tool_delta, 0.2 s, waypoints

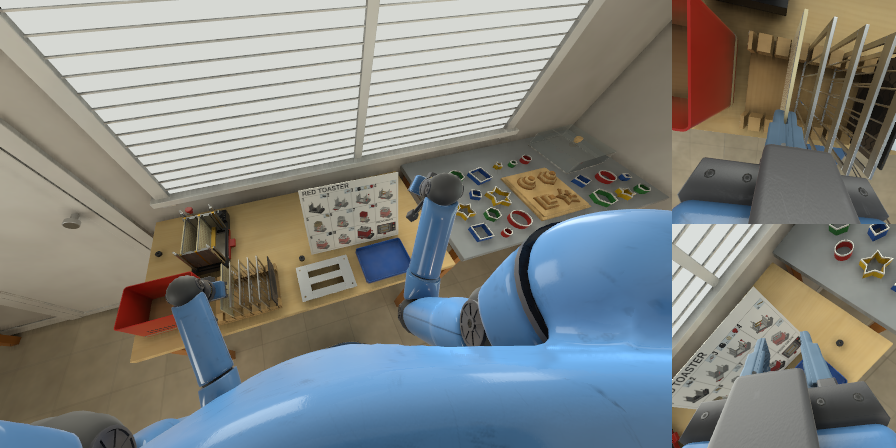R 274 544 506, 11 73 68, 92 19 -35, 40. L -391 769 232, -7 96 25, 96 0 27, 3. Base. Camera 914, 0 83 56, 100 0 0

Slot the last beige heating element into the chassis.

R500500500 L517500466500500500497 B500500500
